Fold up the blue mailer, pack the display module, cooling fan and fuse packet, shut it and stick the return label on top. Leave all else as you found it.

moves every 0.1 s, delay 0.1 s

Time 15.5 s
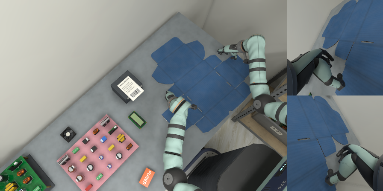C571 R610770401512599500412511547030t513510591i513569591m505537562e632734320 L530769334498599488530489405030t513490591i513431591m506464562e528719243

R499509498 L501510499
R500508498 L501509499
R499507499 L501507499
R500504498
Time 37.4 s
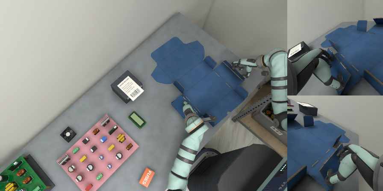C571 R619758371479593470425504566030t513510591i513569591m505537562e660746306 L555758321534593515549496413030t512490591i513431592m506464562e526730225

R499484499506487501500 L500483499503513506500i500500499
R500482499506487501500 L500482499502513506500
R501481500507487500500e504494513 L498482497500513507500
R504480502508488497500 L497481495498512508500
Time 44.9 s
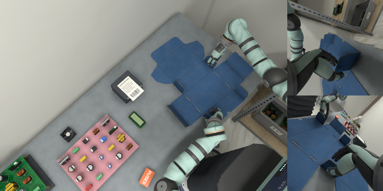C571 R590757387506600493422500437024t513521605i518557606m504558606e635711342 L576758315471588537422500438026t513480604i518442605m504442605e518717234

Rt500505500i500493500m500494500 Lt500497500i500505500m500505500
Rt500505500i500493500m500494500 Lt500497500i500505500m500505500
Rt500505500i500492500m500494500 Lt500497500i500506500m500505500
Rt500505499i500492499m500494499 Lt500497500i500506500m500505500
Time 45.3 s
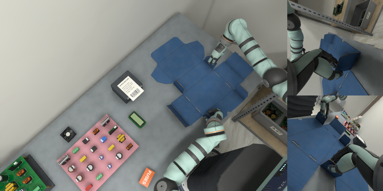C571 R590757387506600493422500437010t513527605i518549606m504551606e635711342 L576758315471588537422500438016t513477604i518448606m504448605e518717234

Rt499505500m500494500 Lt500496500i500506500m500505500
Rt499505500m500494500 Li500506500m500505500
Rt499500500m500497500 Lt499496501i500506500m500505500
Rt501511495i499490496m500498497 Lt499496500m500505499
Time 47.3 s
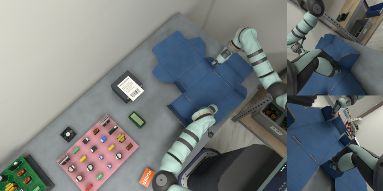C571 R593757383486597518422500438000t512533604i518542605m502543604e648732329 L572757320494599508422500438000t513469604i518460605m503459603e517706243

R509503489510499507500 L490504511
R509503490506500505500 L490505510498500499500
R509503490 L491506510
R508504489 L491507510
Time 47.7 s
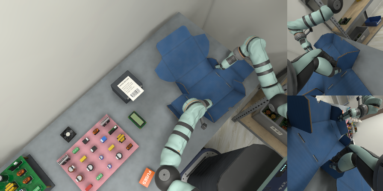C571 R595757380476593529422500438000t512533604i518542605m502543604e652737322 L569758324501600500422500438000t513469604i518460605m503459604e519705246

R508506489 L490509510
R508507490i497477487m502494497 L491511509
R507507490 L492511507
R507509490501500500500 L494512506501500501500
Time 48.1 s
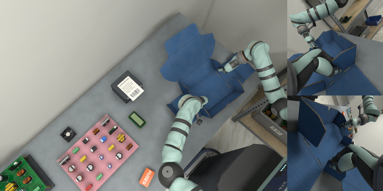C571 R598759376476592530422500438000t512533604i518542605m503542604e655740318 L565761328501600499422500438000t513469604i518460605m503459604e522707248

R507509491503500502500 L494512505
R507509492504500502500t506530483i497476486 L495511503
R505509493503500502500e499508485 L497510502
R504508494503499502500 L497508501
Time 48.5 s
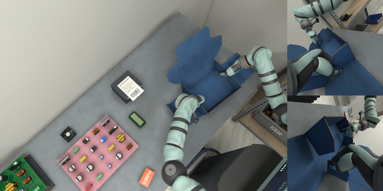C571 R601763373473590534421500438000t512533604i518542605m504543604e657744311 L563766331501600499422500438000t514469604i518460605m503459604e526709250

R503507495502499501500 L498505500
R502505497501500501500m500495498 L499503500
R501503498
R500502498500500499500
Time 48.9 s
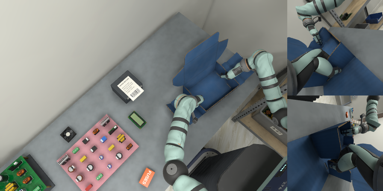C571 R602765372470588537422499438000t512533604i518542606m504543604e657746308 L563768331501600499422500438000t514469604i518460605m503459604e526710250

Lt502468483m501508496
hold
hold
R501502498502500501500
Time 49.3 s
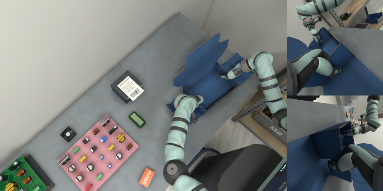C571 R602765371470588537422500438000t512533604i518542606m504543604e657746308 L563768331501600499422500438000t514469604i518460605m504459605e526710250

R502503498506501504500
R502504497509501506500e507506484 L499502499501502500500
R501504497510501508500e512506483
R502505497508501506500e511504487 L500501499500502501500
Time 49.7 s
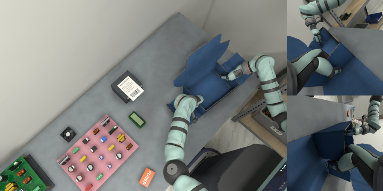C571 R602766371464581546421500439000t512533604i518542606m504543604e660748301 L563768331501600500421501439000t514469604i518459605m505459605e527710250

R502506498e509502493 L500501499
R502507498499501499500e507500500
R502507498497501497500t507529483i497475485
R502506499497500497500 L499501499
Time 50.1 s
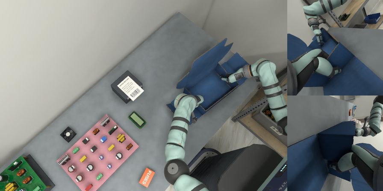C571 R603768371462578550420500440000t512533604i518542606m504543604e663748300 L563768331500600499420500440000t513469604i518459605m505459605e527710250

hold
hold
Lt501470484i497522488
Lt500484494i498511495m500504498
L500499499t500501500i500501500m500499500
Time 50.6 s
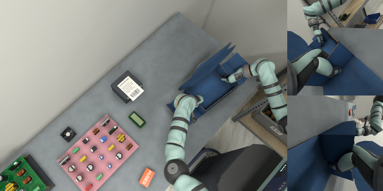C571 R603768370464580548420500440000t512533603i518542605m504543604e663748301 L563768331500600499420500440000t513469604i518459605m505459605e527710250

L500498499i499499500
L500495499t499500499i497498500m500498500
L500486499t499500499i499497500m500497500
Rm500495498 L500475499t500501499i500495500m500496500
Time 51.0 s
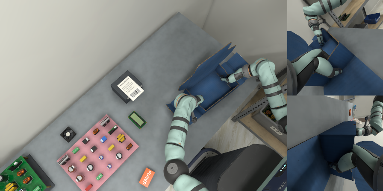C571 R603768370464580548420500440000t513533603i518542606m504543604e663748301 L563767331500600499420500440001t514472605i518459605m505458605e526708250

L499462499t499507500i500488499m500489501
L495454497501500499500t499514500i500478499m500486501
L482459487504500496500i500480498m499485500
L466468478506501494500t500505500i500488500
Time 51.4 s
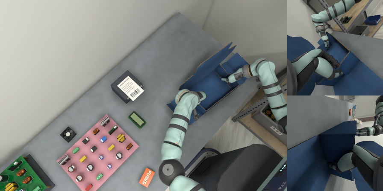C571 R603768371464580548420500440000t513533603i518542605m503543604e663748301 L561750330501600502420502440023t513481605i518445605m505446605e517701246

L455478472508501492500m499495500
L452489469510500491500t500498500i500500501
L456510471510500491500
L464528476509501492500i500501500
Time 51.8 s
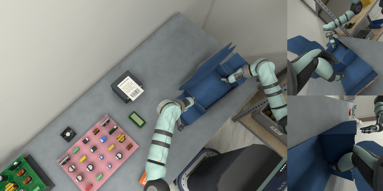C571 R603768370464580549420500440000t513533603i518542605m503543604e663748301 L542743319513598515421519441033t513484604i518438605m504438605e507707227

L479533487506501494500
L494531497503500497500
L505525503
L508517505
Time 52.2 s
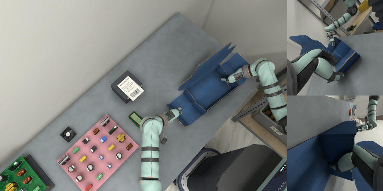C571 R603768370464580549420500440000t513533603i518542605m503543604e663748301 L534757315520595523423530444032t513483604i518438605m504438605e511716222

L506509504
hold
Rt507529484i497474485m501496499
hold
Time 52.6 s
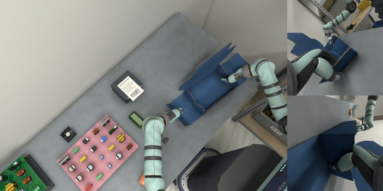C571 R603768370464580549420500440000t513533603i518542605m503543604e663748301 L536761316520595523423530444032t513483604i518438605m504438605e512718224

hold
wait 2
L502499500
hold
L501499500
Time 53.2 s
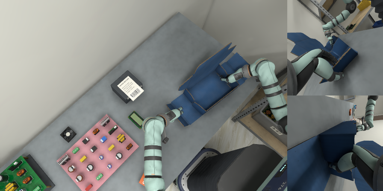C571 R603768370464580549420500440000t513533603i518542606m504543605e663748301 L537761316520595523423530444032t513483604i518438605m504438605e513718224

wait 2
Lt500495500i500505500m500505500
hold
Li500505500m500505500
Lt500496500i500505500m500505500
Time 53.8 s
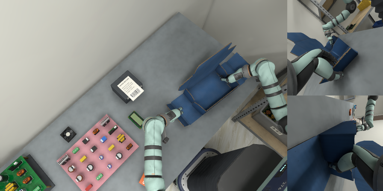C571 R603768370464580549420500440000t513533603i518542606m504543605e663748301 L536761316520595523423530444025t513480604i518442605m504442605e513718224

Lt500496500i500505500m500505500
Lt500496500i500505500m500505500
Lt500496500i500505500m500505500
Lt500496500i500505500m500505500
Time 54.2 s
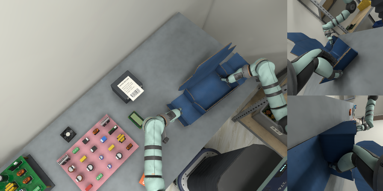C571 R603768370464580549420500440000t513533603i518542606m504543605e663748301 L536761316520595523423530444014t513475604i518448605m504448605e513718224

Lt500496500i500505500m500505500
Lt500496500i500505500m500506500
Lt500495500i500506500m500506500
Lt500495500i500505500
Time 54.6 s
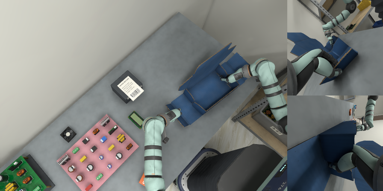C571 R603768370464580549420500440000t513533603i518542606m504543605e663748301 L536761316520595523423530444004t513471605i518454606m504454606e513718224

Lt500499499i500503499m500501499
Lt500493498i499505498m500503498
Lt501487495i499508496m500505497
Rt508529484i497474484m500495498 Lt502482493i499509495m500505497
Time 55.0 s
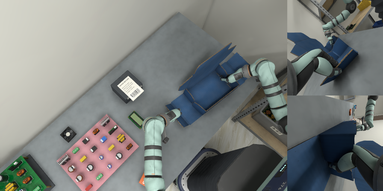C571 R603768370464580549420500440000t513533603i518542606m504543605e663748301 L537761316520595523423530444001t513470605i518457606m504457605e513718224

L503493501499500503500e495491503
L507484504496499507500t501484494
L512476508492499511500
L516473511490499514500
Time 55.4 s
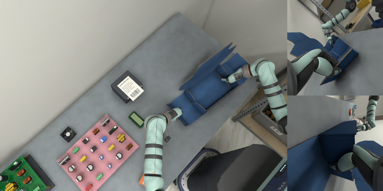C571 R603768370464580549420500440000t514533604i518542605m504543605e663748301 L538757317513597519421522442000t513468604i518457605m503457605e509710227

L519474513489499515500
L522475515489499514500
L524478517490499514500
L525482518490498514500
